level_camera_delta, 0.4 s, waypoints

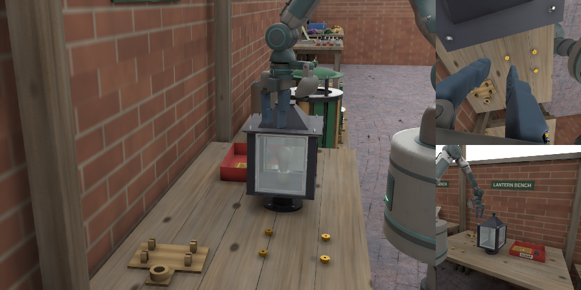R 178 348 1366, 0 100 0, 73 -1 -68, 34. Base. Camera 684, 0 29 96, 100 1 0

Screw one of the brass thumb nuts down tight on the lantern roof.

R482649443500470501500 B500500500
